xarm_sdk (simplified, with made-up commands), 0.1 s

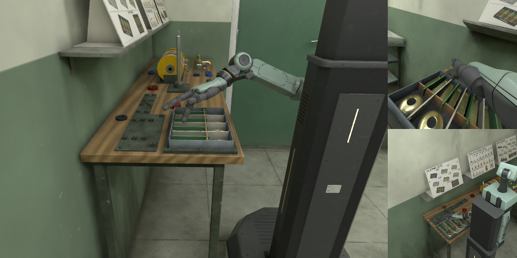R -56 444 52, -39 15 -91, -25 93 26, 10, tips 69 124 88, 31 122 150, 6 184 122, -23 174 117. Base. Camera -880 478 407, 90 -1 -43, 0 -100 2
arm.set_servo_cartesian([-56.3, 444.0, 52.4, 164.0, -19.0, -159.5])
arm.set_gripper_position(73)
arm.move_thumb(69.1, 124.0, 87.9)
arm.move_index(31.1, 122.1, 149.9)
arm.move_middle(5.9, 184.0, 121.6)
arm.move_ring(-22.7, 173.8, 116.6)
base.move(0.0, 0.0, 0.0)

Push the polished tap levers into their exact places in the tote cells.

arm.set_servo_cartesian([-56.0, 443.5, 52.0, 164.5, -15.8, -159.6])
arm.set_gripper_position(70)
arm.move_thumb(69.2, 123.8, 87.8)
arm.move_ring(-22.2, 173.1, 116.3)
